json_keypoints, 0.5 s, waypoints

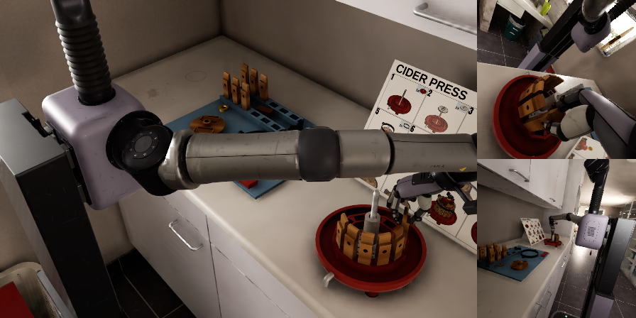R 427 -445 128, -2 1 -100, -51 86 2, 10, tips 13 28 104, 20 50 105, 5 50 105, -8 36 47. Base. Camera -232 -820 868, 46 63 -63, 78 -63 -7
{"arm": {"points": [430.1, -446.6, 248.2, 435.1, -457.6, 127.9, 419.8, -432.0, 128.6], "thumb": [12.5, 27.7, 103.9], "index": [19.9, 50.2, 104.9], "middle": [5.3, 49.9, 105.1], "ring": [-8.2, 36.1, 47.2]}, "base": [0.0, 0.0, 0.000]}

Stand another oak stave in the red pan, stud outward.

{"arm": {"points": [425.9, -448.9, 229.8, 430.5, -454.5, 109.6, 420.3, -437.3, 110.1], "thumb": [12.5, 33.2, 102.9], "index": [19.9, 48.2, 104.4], "middle": [5.3, 47.4, 104.6], "ring": [-8.2, 36.1, 47.1]}, "base": [0.0, -0.1, 0.000]}
